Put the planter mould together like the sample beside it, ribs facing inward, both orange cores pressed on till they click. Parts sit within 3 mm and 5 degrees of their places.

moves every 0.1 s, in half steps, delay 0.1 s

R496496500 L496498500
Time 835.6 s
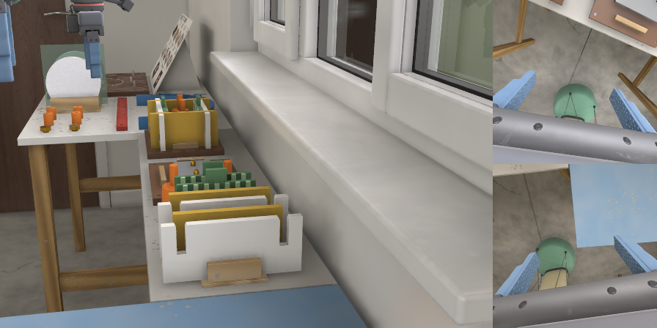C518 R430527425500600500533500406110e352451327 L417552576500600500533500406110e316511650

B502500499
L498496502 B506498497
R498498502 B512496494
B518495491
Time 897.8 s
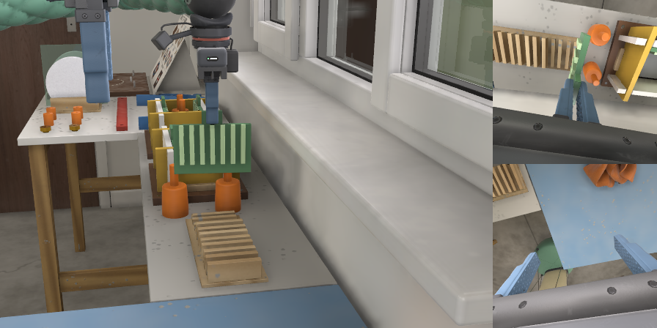C518 R465527400500600500519500402110e373450315 L486560507500600500493500600007e410506609

L494474551500540500500e484504523
L494484549500540500500e486510521
L496486550500540500500
L494490553500540500500
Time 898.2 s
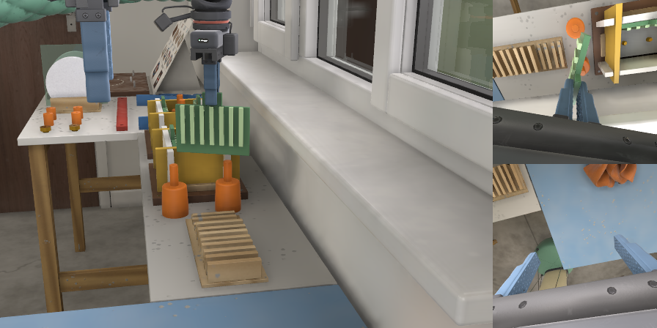C518 R465527400500600500519500402110e373450314 L485555517500600500521500598007e405505615

L494490551500540500500
L494494553500540500500
L494492553500540500500
L494492553500540500500
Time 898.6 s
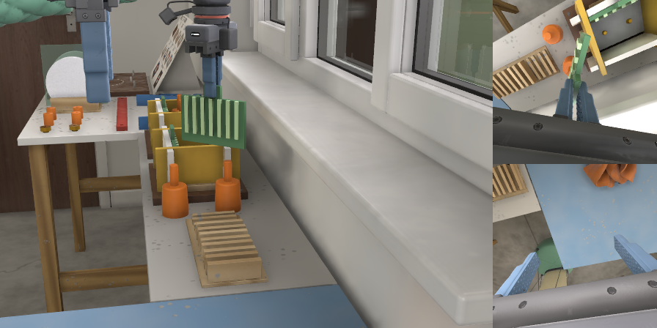C518 R465527400500600500519500402110e373450314 L485554527500600500548500588007e400506622

L494492551500538500500
L496494552500540500500
L496494550500540498500
L494494553500540498500e482506520
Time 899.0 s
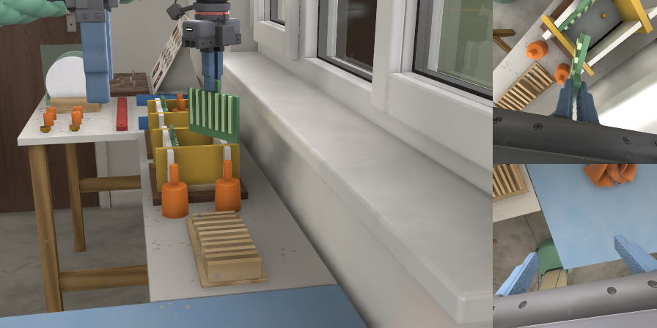C518 R465527400500600500519500402110e373450314 L484553538500600500571500571007e395508628

L494494551500540500500
L494494551500540500500
L494496553500540500500
L494498553500538500500
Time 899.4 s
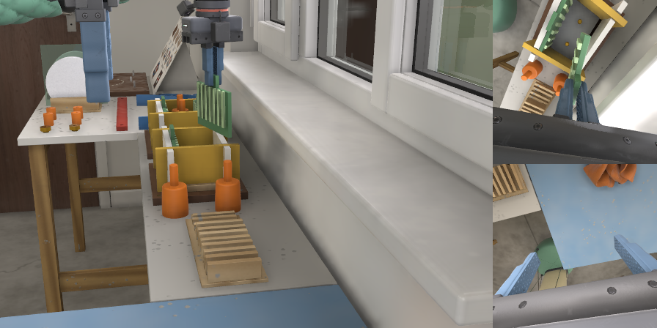C518 R465527400500600500519500402110e373450314 L484553548500600500588500547007e390509633

L496500550500536500500
L495506537500530500500
L496508524500520500500
L497504510
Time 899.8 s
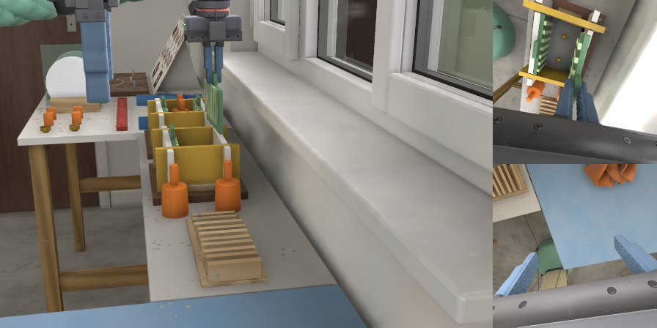C518 R465527400500600500519500402110e373450314 L483554558500600500597500524007e385511637

L498498504500502500500
hold
hold
L496506502
L496518502500502500500
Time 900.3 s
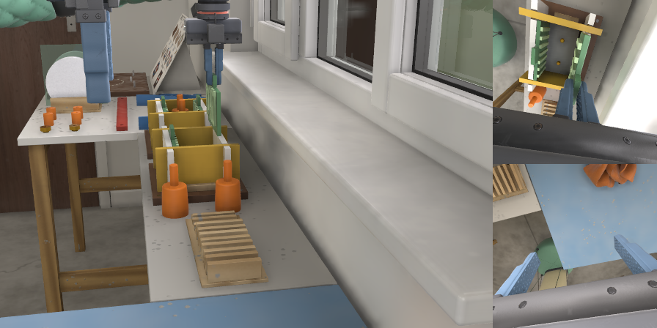C518 R465527400500600500519500402110e373450314 L483555559500600500598500520007e384511638

L496532502
L496538502
L498536502e508514495
L498530502
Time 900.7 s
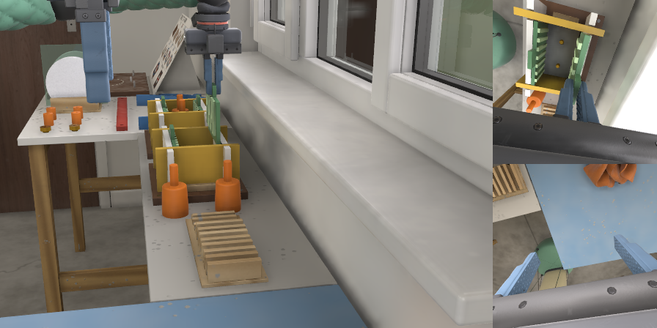C518 R465527400500600500519500402110e373450314 L483561560500600500598500519007e384514638

L498528502
L500526502
L500524502
L500524502
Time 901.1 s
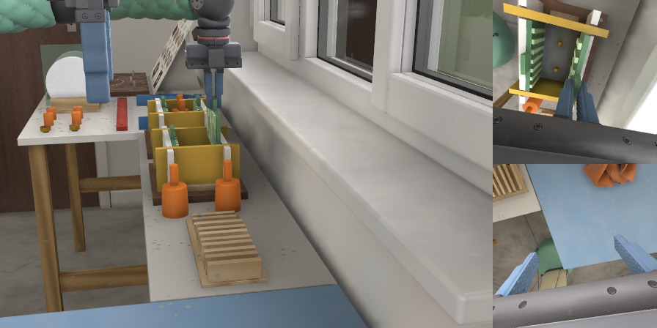C518 R465527400500600500519500402110e373451314 L483568560500600500598500519007e384516639

L498526502
L498524502
L498526500
L498524500
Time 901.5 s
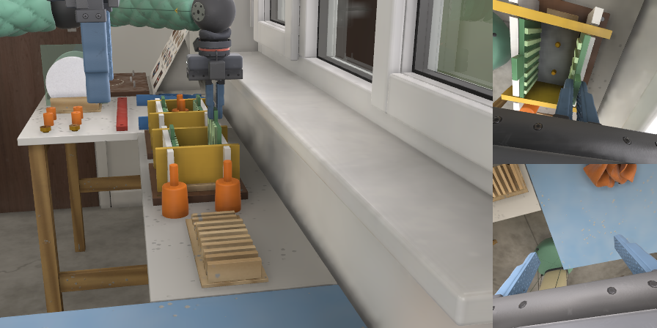C518 R465527400500600500519500402110e373451314 L483574560500600500598500519007e384519639

L498524502
L498522502
L498518502
L496514500
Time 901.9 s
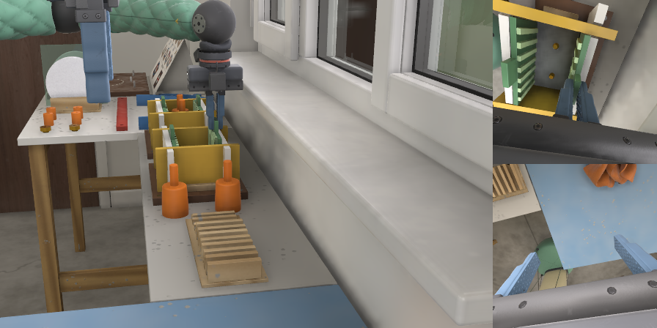C518 R465527400500600500519500402110e373451314 L484579560500600500598500519007e385522639

L496506500
hold
L498498502
hold
hold
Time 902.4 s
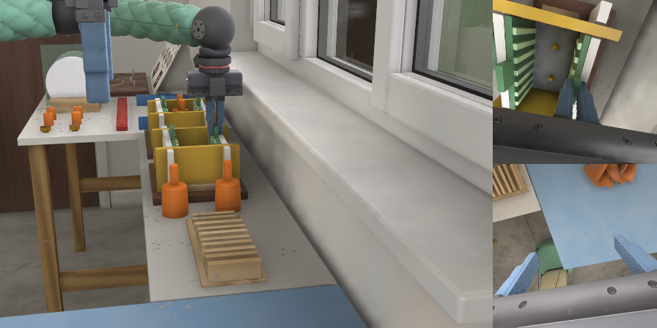C518 R465527400500600500519500402110e373451314 L483581560500600500598500519007e384523639

hold
L498498502500500500523
hold
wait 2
L498498500
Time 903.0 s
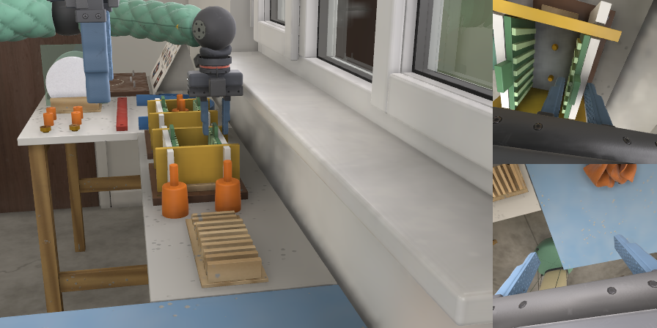C518 R465527400500600500519500402110e373451314 L484581560500600500598501519030e385523639

hold
hold
hold
L498496502
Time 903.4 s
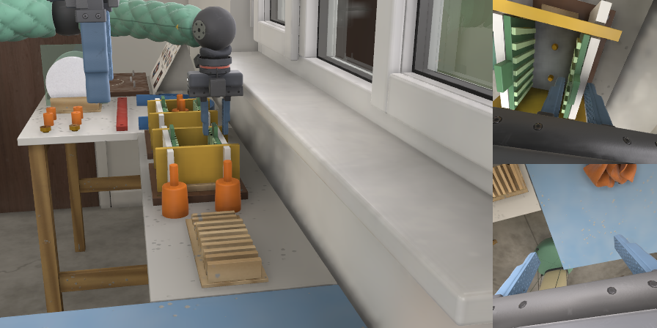C518 R465527400500600500519500402110e373451314 L484582560500600500598500519030e385523639

L498484502
L496470500
L493448493500506500500
L491434485500516500500
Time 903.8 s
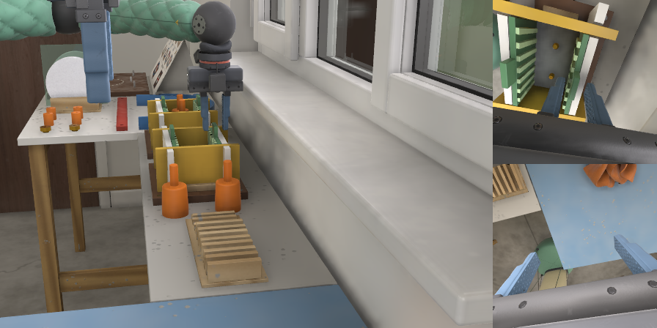C518 R465527400500600500519500402110e373451314 L483578560500600500598500519030e385522639

L488440475500528500500e517476485
L485460467500536500500e517480485
L485478461500540500500
L485488461500540500500
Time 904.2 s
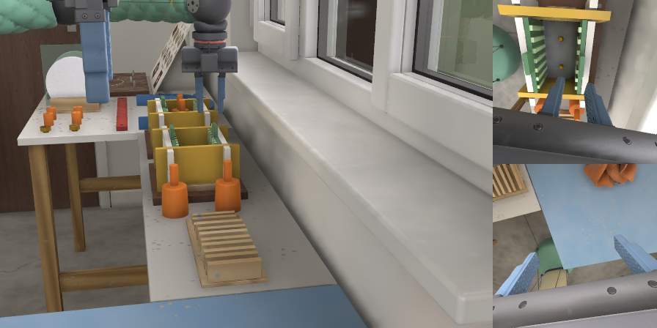C518 R465527400500600500519500402110e373451314 L481568554500600500600500498030e386517637

L483496461500540500500
L483498461500540500500
L483500461500540500500
L483502461498540500500
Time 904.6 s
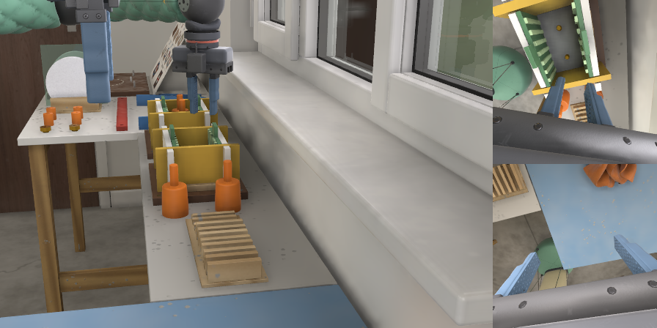C518 R465527400500600500519500402110e373450314 L478567545500600501595500470030e389516635

L483506461498542500500
L483506461500540500500
L483506461500540498500
L483506461500540498500
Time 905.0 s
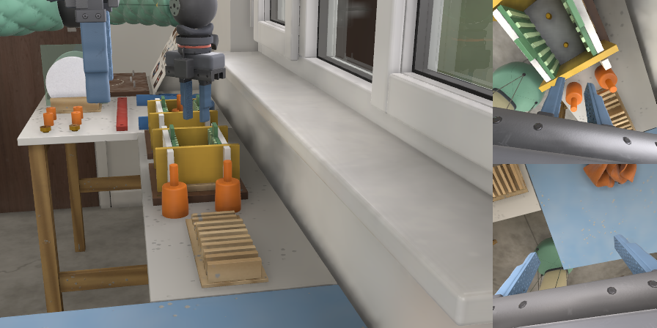C518 R465527400500600500519500402110e373450314 L475569537500600501583500444030e391518632

L483506461500540500500e520504480
L483506461500540500500
L483506461500540500500
L485506461498540500500
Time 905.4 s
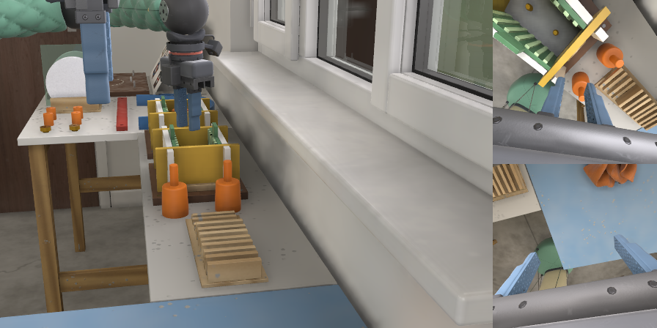C518 R465527400500600500519500402110e373451314 L472571529501600501563500422030e394518629

L483508461498542500500
L483510463500540500500
L483510461500540500500
L485512461500538500500
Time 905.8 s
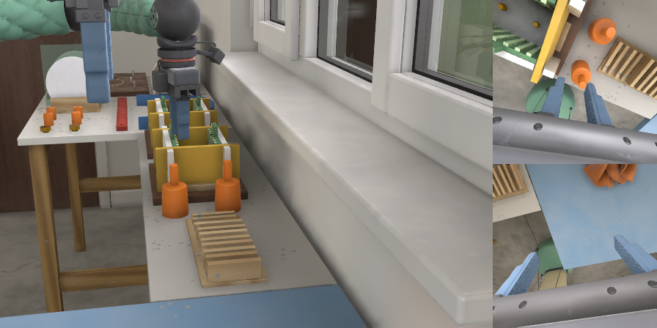C518 R465527400500600500519500402110e373451315 L469573521500600500538500408030e398520626

L488514471500532500500
L491512483500520500500
L493506493500510500500
hold
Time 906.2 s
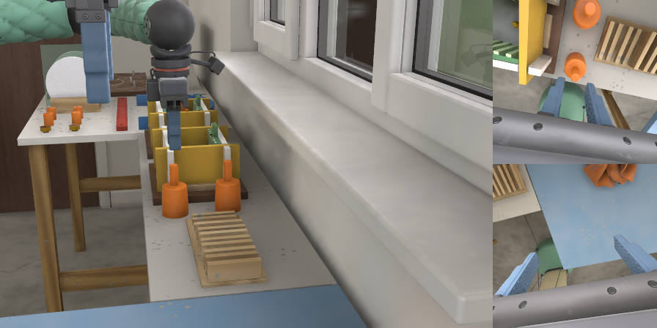C518 R465527400500600500519500402110e373451315 L467576515500600500519500402030e401522623

hold
L498510500
L496524500
L496542500
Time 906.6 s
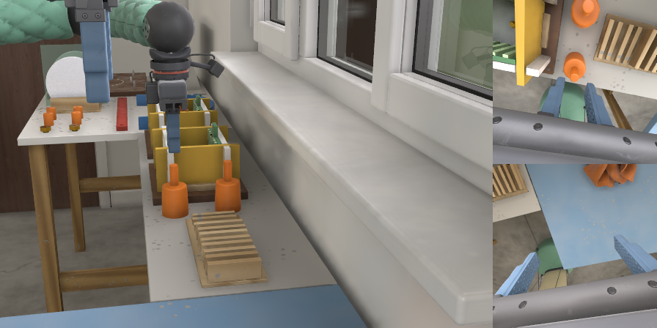C518 R465527400500600500519500402110e373451315 L467578515500600500519500402030e401522623

L496550502
L498552502
L498546502
L498538502
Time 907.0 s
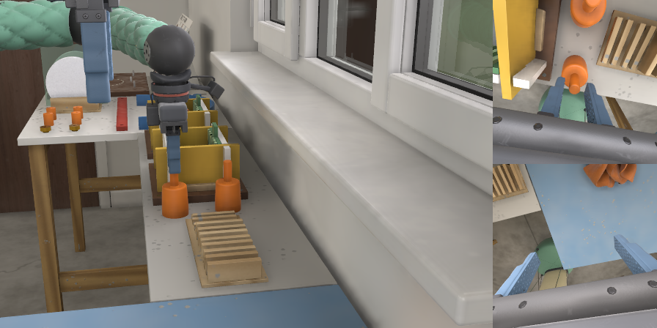C518 R465527400500600500519500402110e373451315 L467588515500600500519500402030e401527623

L496530502
L496514500
L498504500
hold
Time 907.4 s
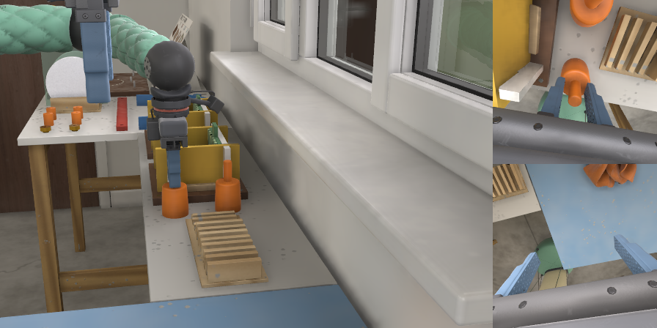C518 R465527400500600500519500402110e373451315 L467593515500600500519500402030e401531623

L498498502498500500470
hold
hold
hold
hold
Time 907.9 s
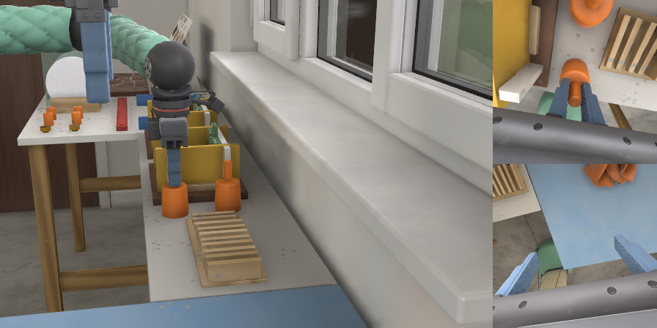C518 R465527400500600500519500402110e373451315 L467593515500600500519500402015e401531623

hold
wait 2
L498486500
L498472500
L498448500
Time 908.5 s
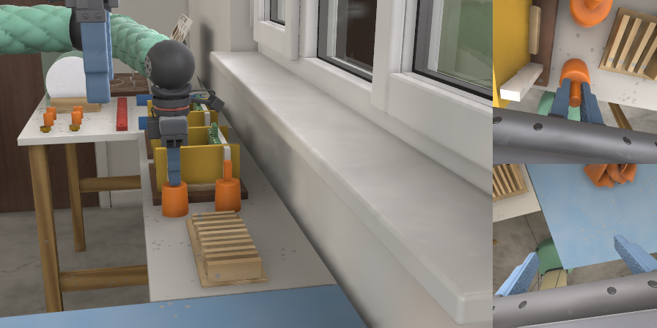C518 R465527400500600500519500402110e373451315 L467592515500600500519500402015e401531623

Re515498509 L496428502e506464496
L498404502
L498392504
L500392520
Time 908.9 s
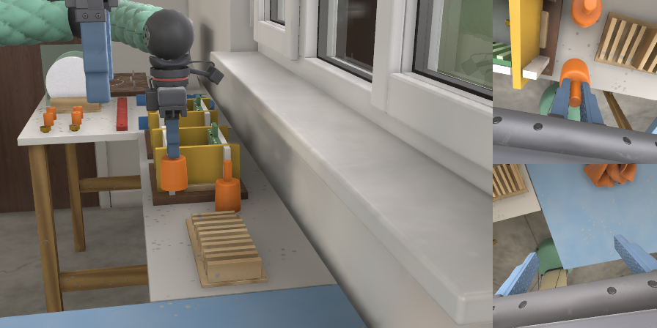C518 R465527400500600500519500402110e373451315 L467577515500600499519499402015e401524623

L501404542
L504426570
L504450592e457486542
L505470606e452496546
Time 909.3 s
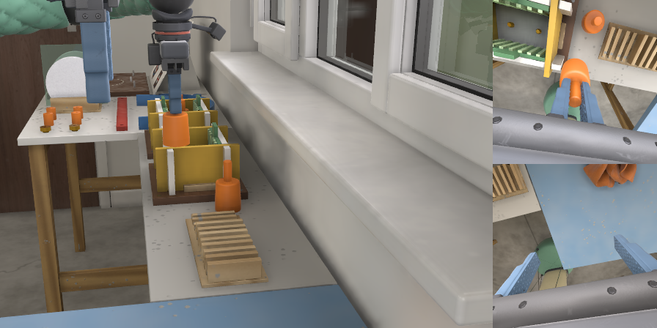C518 R465527400500600500519500402110e373451315 L468560525500600499519499402015e396516627

L505484610e448498546
L507494606
L507498606
L504508600
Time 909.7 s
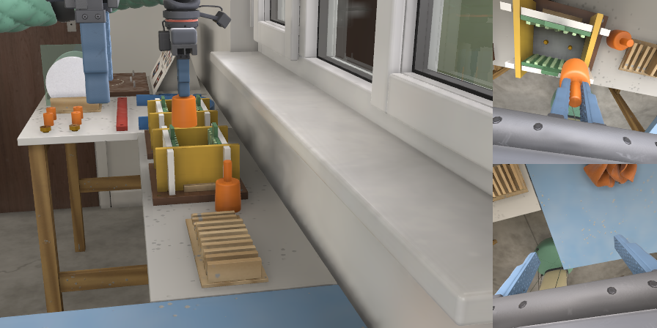C518 R465527400500600500519500402110e372452315 L470557547500600499519499402015e385515638

L503524590
L504544570
L502560550
L498568524e496530504
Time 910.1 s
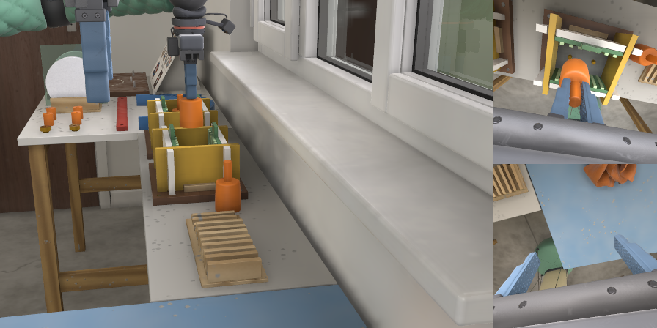C518 R465527400500600500519500402110e372452314 L471564563500600499519499402015e375519645

L499564508e500526502
L496552500e506524498
L498532500e508516495
L498514500
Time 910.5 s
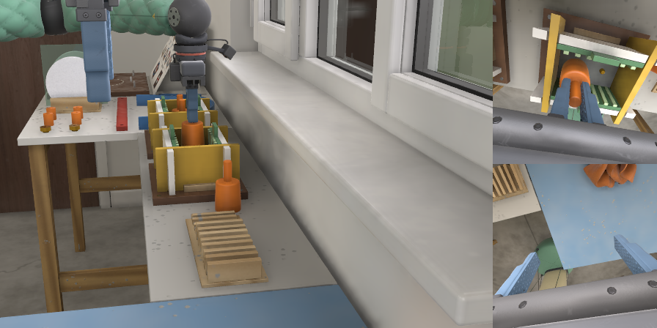C518 R465527400500600500519500402110e373451314 L471577565500600500519500402015e374524647

hold
hold
hold
L496506502
L496518502
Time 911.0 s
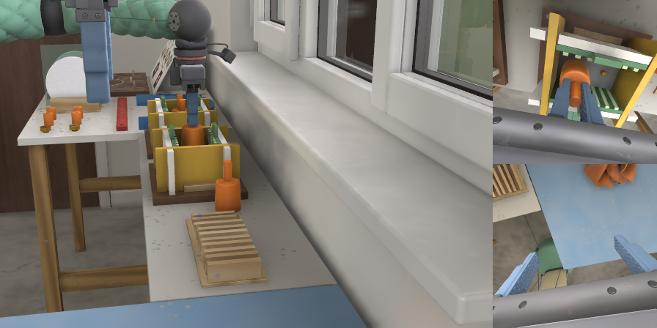C518 R465527400500600500519500402110e373451314 L471578565500600500519500402015e374524647

L496524502
L498522500
L498520500
L498518500
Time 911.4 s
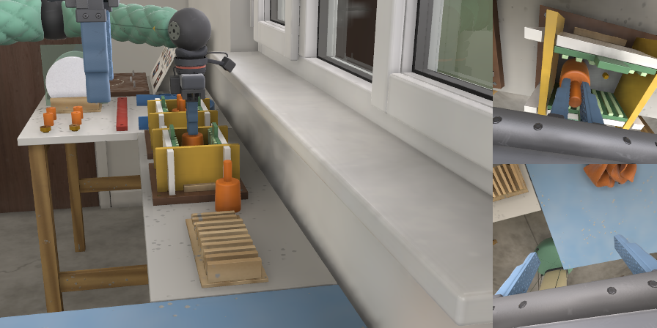C518 R465527400500600500519500402110e373451314 L471583565500600500519500402015e373527647

L498520502
L498520502
L498522500
L498530500
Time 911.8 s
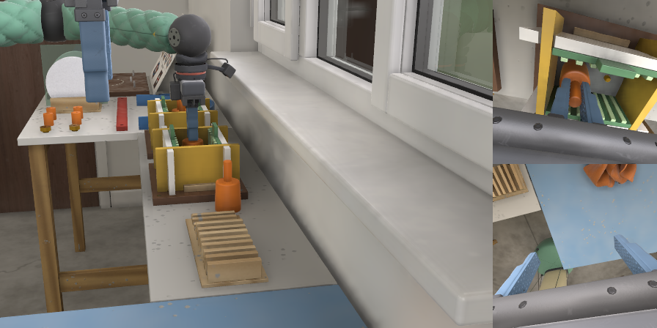C518 R464527400500600500519500402110e373451314 L471586566500600500519500402015e374528647

L498532502
hold
hold
hold
L498520502
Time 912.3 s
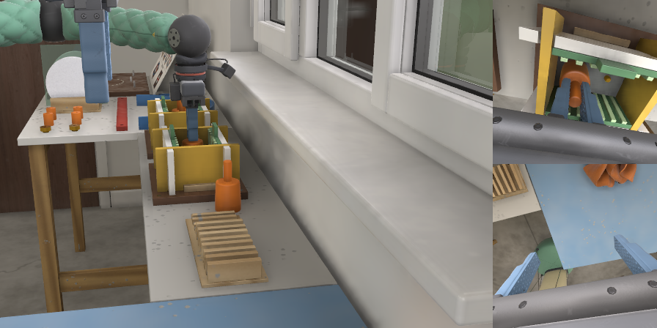C518 R464527400500600500519500402110e373451315 L471586566500600500519500402015e374529647

L498512500
L498502500
L498494500
hold
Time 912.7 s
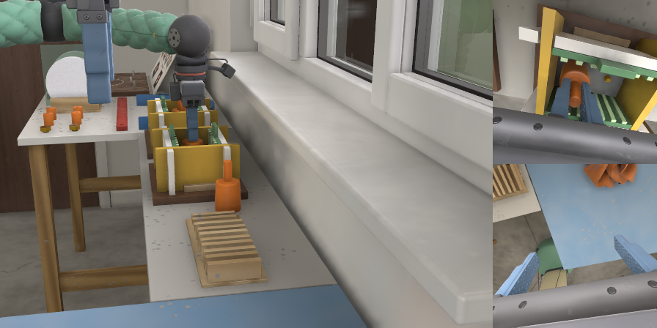C518 R465527400500600500519500402110e373451315 L471586566500600500519500402015e374529647

L498492500
hold
hold
L496496500500500500500
hold
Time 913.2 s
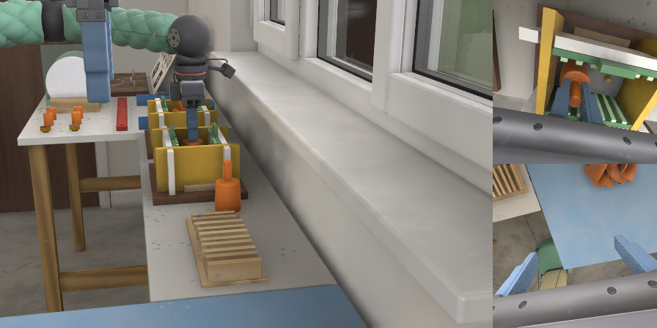C518 R465527400500600500519500402110e373451314 L471586566500600500519500402015e373528647

hold
hold
L498496500500500500515
hold
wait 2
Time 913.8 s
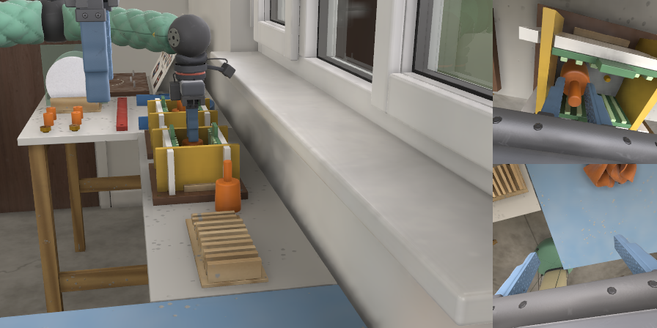C518 R465527400500600500519500402110e372451314 L471586565500600500519500402030e373528647

hold
hold
hold
L496486502
L498470502
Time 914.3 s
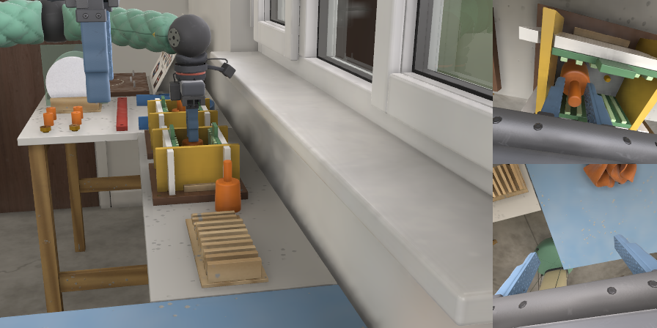C518 R465527400500600500519500402110e373451314 L471586565500600500519500402030e374528647

L498448500
L500432494
L510422473
L524428450
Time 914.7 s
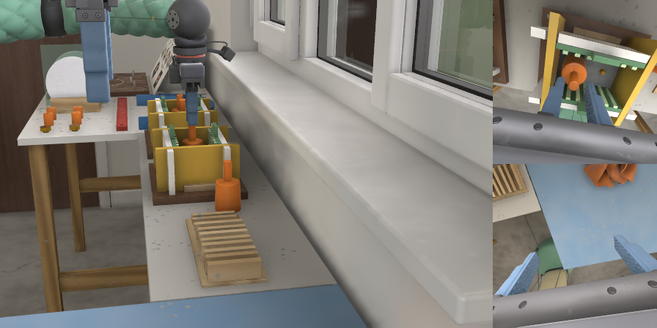C518 R465527400500600500519500402110e373451314 L471575565500600500519500402030e374525647

L536454423e576478444
L541484410e577490439
L544504404e583500431
L542516406
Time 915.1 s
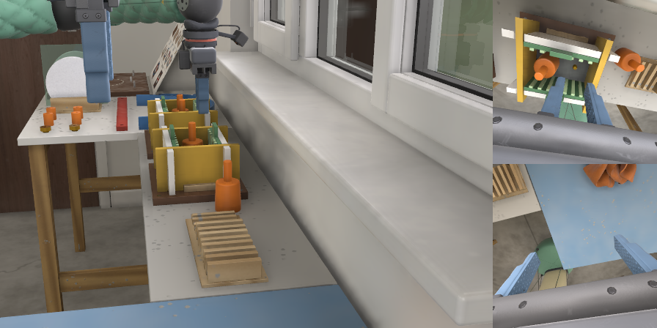C518 R465527400500600500519500402110e373451315 L479568549500600500519500402030e386520638

L541520410
L539522412
L536520423
L530520431
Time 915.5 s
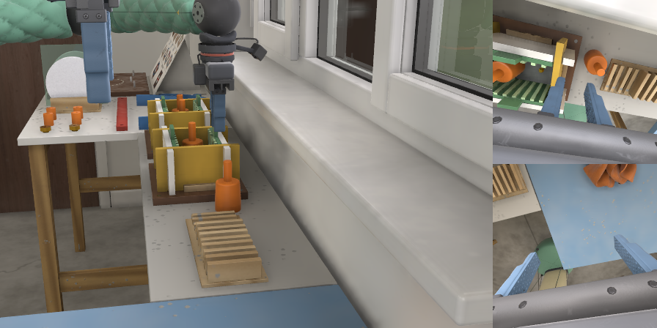C518 R465527400500600500519500402110e373451315 L488572530500600500519500402030e400522624

L518518456
L508514475
L503506492
hold
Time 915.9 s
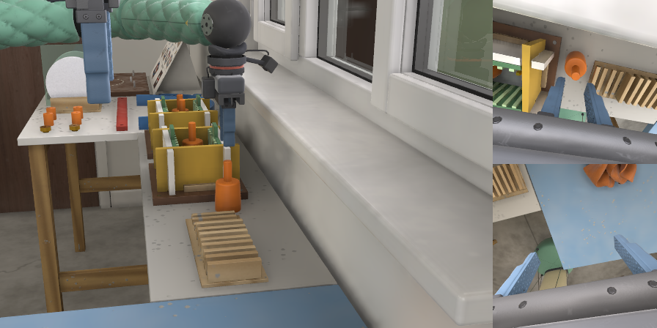C518 R465527400500600500519500402110e372451315 L492576521500600500519500402030e407524616

L498498502
hold
L496500502
L496508502
L496522502
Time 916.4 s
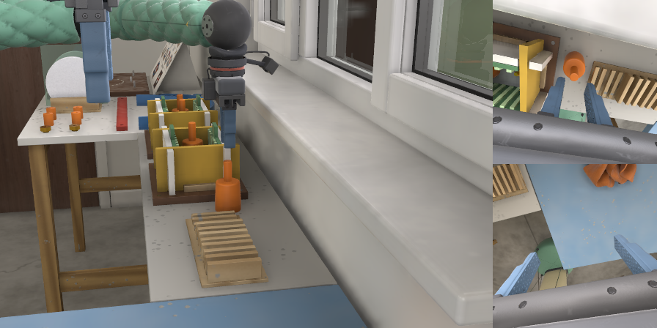C518 R465527400500600500519500402110e372451315 L492576521500600500519500402030e407524615

L498538502
L498550502
L496552500e507524491
L496548500
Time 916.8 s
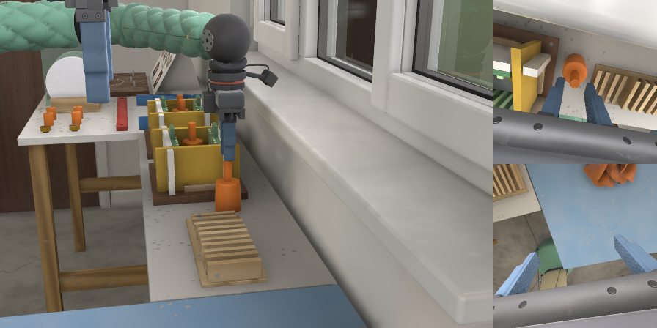C518 R465527400500600500519500402110e372451315 L492584521500600500519500402030e407528616

L498534502
L498526502
L496516502
hold
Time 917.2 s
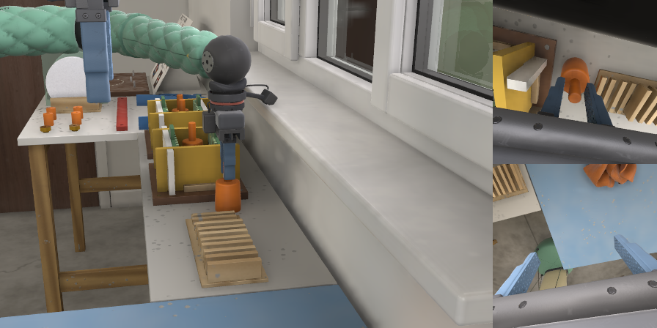C518 R465527400500600500519500402110e372452315 L492592521500600500519500402030e407531616

hold
L498496500500500500470
hold
hold
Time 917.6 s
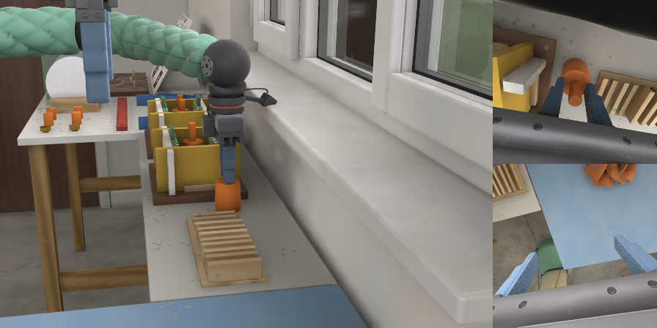C518 R465527400500600500519500402110e372452315 L491593521500600500519500402030e407531616

hold
hold
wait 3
Re519486508 L498486502e505494492
L498472502e507484491
